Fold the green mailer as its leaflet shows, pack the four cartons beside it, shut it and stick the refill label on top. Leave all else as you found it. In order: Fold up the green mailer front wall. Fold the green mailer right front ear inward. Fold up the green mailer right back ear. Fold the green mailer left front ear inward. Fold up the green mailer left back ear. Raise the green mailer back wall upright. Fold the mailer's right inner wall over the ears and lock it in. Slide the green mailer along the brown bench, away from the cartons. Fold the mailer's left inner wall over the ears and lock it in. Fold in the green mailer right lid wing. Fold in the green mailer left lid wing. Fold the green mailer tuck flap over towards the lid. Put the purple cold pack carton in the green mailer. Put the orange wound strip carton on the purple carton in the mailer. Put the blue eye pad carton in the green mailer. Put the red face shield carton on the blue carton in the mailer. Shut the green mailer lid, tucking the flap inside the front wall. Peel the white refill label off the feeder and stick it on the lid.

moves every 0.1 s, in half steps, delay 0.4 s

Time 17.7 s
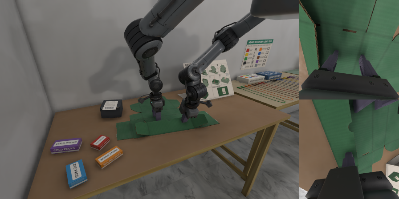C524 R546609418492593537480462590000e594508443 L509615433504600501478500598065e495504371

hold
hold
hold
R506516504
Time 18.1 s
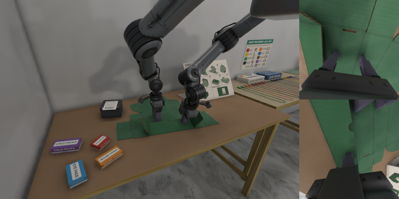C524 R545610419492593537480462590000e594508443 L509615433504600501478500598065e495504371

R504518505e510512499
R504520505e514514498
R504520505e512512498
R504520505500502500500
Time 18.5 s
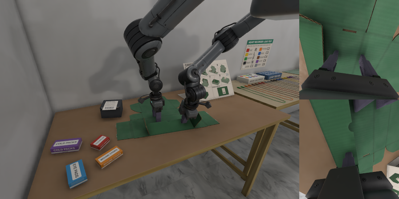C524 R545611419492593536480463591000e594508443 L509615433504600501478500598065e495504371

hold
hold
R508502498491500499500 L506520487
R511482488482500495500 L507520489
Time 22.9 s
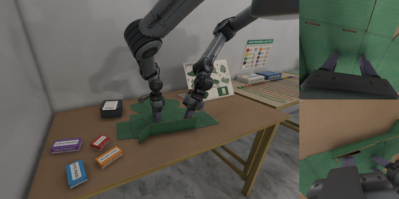C524 R546606413468594492408467479000e605498472 L509615433504600501478500598065e495504371

R557494578506500473500e511464526
R561510585507500468500
R560516588507500468500
R550528585506500473500
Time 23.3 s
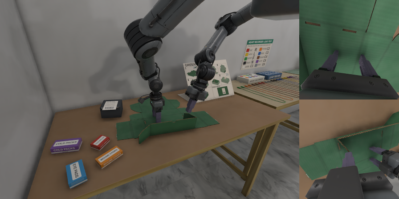C524 R552594423469595493408468479000e610489482 L509615433504600501478500598065e495504371

R541542581506500479500
R529550570504500486500
R520548556501500491500
R513538540502500493500
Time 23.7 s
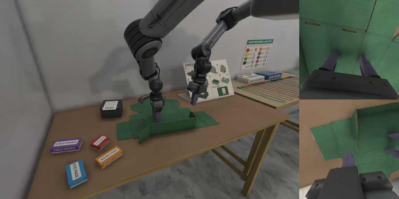C524 R564595441490599497403490477000e613482487 L509615433504600501478500598065e495504371

R509526527
R506514511
hold
hold
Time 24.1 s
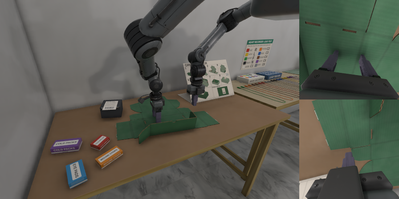C524 R570604457502600500403502477000e615484487 L509615433504600501478500598065e495504371

hold
R502522499
R501542497500502500500
R500538494e498532482
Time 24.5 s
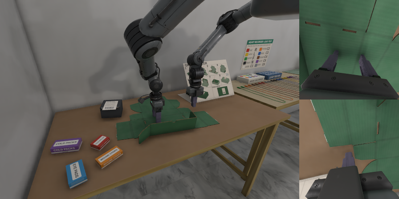C524 R571608461503600501403503477000e615486486 L509615433504600501478500598065e495504371

R499522496e502524487
R497510497e499514490
R492504496
R490502495
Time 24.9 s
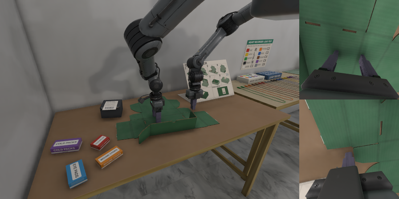C524 R570613460503600501403503478000e614489484 L509615433504600501478500598065e495504371

R488500495
R488490495
R486480494
R477464495
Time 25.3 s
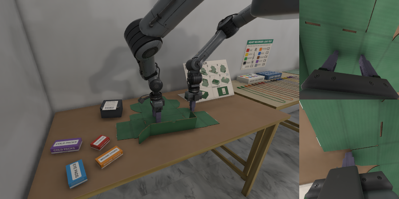C524 R569615460504600501403504478000e614492482 L509615433504600501478500598065e495504371

R468452491
R458450488
R451456486 L508520491
R442468483
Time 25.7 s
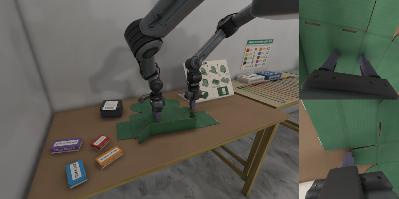C524 R569613460505600501403505478000e613492482 L509615433504600501478500598065e495504371

R435478481
R429492481
R442506483
R450508487
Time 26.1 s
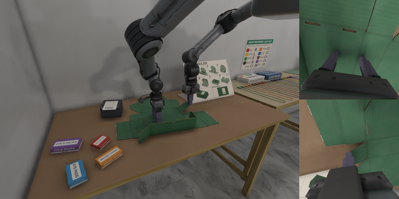C524 R563602459506600501403506478000e610486483 L509615433504600501478500597066e495504371

R450510487500500500500
R454518488
R461524490
R470528491
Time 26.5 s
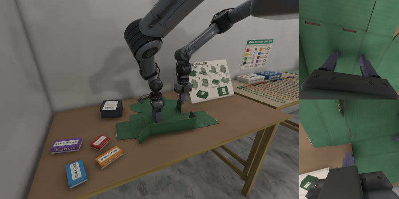C524 R549601456504600501403504478000e602486478 L509615433504600501478500597066e495504371

R477530493
R481532494
R488532495
R495520497
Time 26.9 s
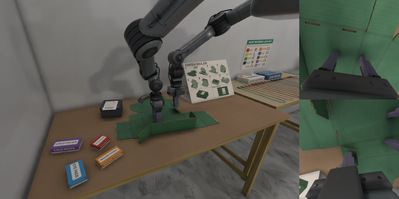C524 R539605453504600501403504478000e594489467 L509615433504600501478500597066e495504371

R501508497
hold
hold
hold
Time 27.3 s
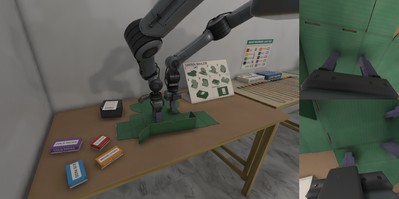C524 R535611453504600501403504478000e589494457 L509615433504600501478500597066e495504371

hold
hold
R506502498
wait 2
R504502499
hold
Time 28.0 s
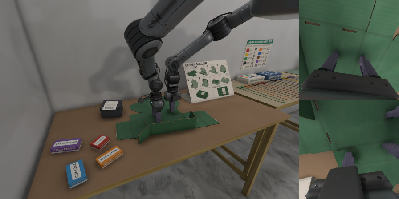C524 R535612452504600501403504478000e589495456 L509615433504600501478500597066e495504371

R505502496 L509520489
R506502494 L510520486 B502500499
R509502489 L512520479 B505499499
R510502484 L515520476 B508498500
R511502482 L516520472 B510498500
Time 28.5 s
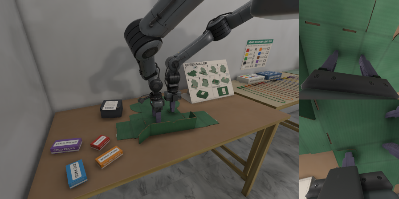C524 R535612452504600501403504478000e589495456 L509615433504600501478500597066e495504371

R512502479 L517520469 B511497500
R513500475 L519520467 B512497500
R514500472 L520520464 B514497500
R515502470 L519520462 B515497500
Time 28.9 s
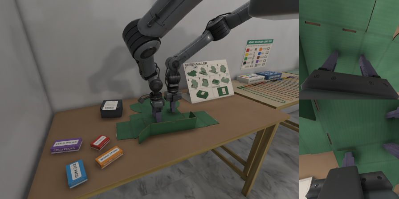C524 R535612452504600501403504478000e589495459 L509615433504600501478500598066e494504371

R516502472 L519520462 B514496500
R514502472 L518520465 B514496500
R515502474 L518520465 B513497500
R513502477 L517520469 B512497499
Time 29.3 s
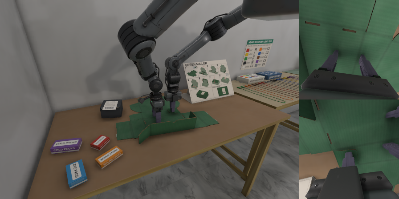C524 R535612452504600501402504478000e588495466 L509615433504600501478500598066e490505372

R512502479 L516520472 B510497499
R512500484 L515520476 B509498500
R509500489 L515520481 B507499500
R506502492 L510520486 B504499500
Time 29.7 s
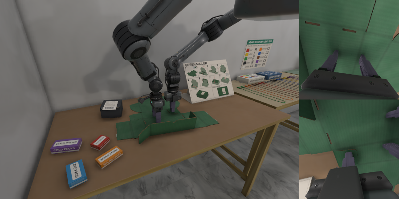C524 R535612452504600501402504478000e587496472 L509615433504600501478500598066e486505373

hold
L508520493
R504500499
hold
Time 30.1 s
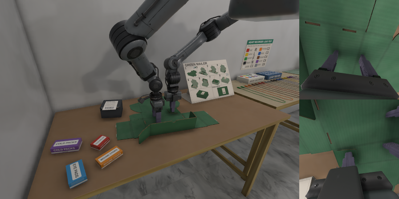C524 R535612453504600501402504478000e586496476 L509615433504600501478500598066e483505374

hold
hold
R511466501500500500540 L499466496500500500460
R519432500498504501540 L493432492500500500460
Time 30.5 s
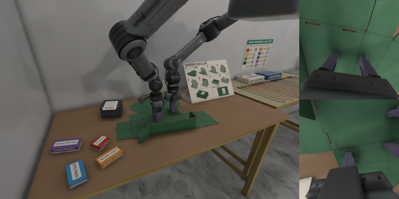C524 R535612453504600501402504478000e586497476 L509615433504600501478500598066e483505374

R518424496493530504540 L482426485501500497460
R515434489488560508540 L481442466501500496500
R512460477485580511540 L484454451500500494460
R502486474482588514540e566530529 L484460444500500494460
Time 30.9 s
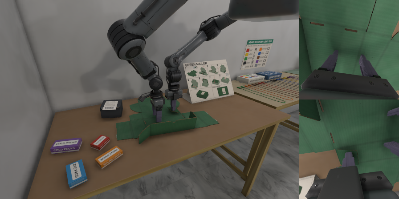C524 R537607452504600501402504479000e586495479 L509609432504600501478500597066e482504373

R493506471480592515530 L483462440500500494470
R487516473480592515500 L483464442502500493500
R484524471482592514500 L487468441502500493500
R484526471482590514500 L489474439501500496500
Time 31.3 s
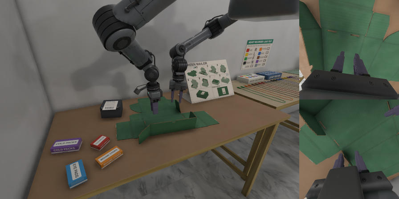C524 R540595449494599492403496526043e597493492 L505597424507600501478500597026e475497363

R486532475483578514500e548550474 L491482440
R488542481489560510500e531540471 L494490443499498498500
R487554485494534506500e509532468 L499498444
R488562489e492522469 L500502441
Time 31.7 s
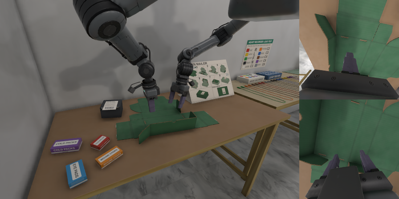C524 R537598443475596488444496583066e611504492 L502589411511599503478500597000e471489349

R492546494 L502504441
R497526499 L501506443
R504520501 L502508442
R511520503 L501506445
